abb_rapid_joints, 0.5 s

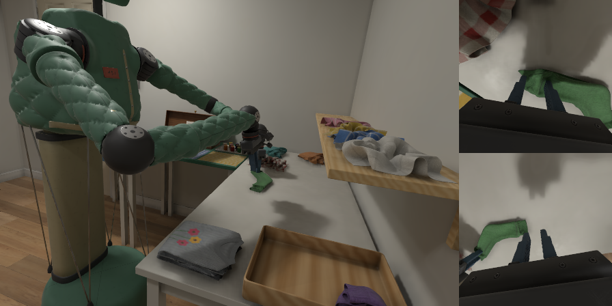R joints 61 20 -75 101 -125 89 81, 745 101 913, 19 12 -97, -11 -98 -14, 22. L joints 42 62 -61 105 -113 77 77, 693 420 797, 4 -5 -100, 62 -78 7, 37. Torso joints 751. Base. Camera 931 -849 1213, -29 92 -25, 94 32 8
T_ROB_R: MoveAbsJ [61.3,20.2,-74.5,100.6,-125.1,89.1,81.0], vmax, fine, tool0;
T_ROB_R: g_MoveTo 21.8;
T_ROB_L: MoveAbsJ [41.7,62.4,-60.6,104.6,-113.5,77.1,76.5], vmax, fine, tool0;
T_ROB_L: g_MoveTo 36.9;
Set_torso [751.5];
Set_base [0.0,0.0,0.0];

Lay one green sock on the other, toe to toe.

T_ROB_R: MoveAbsJ [61.4,20.2,-74.5,100.5,-125.1,89.1,80.9], vmax, fine, tool0;
T_ROB_L: MoveAbsJ [41.5,62.1,-60.7,104.2,-113.7,76.8,76.4], vmax, fine, tool0;
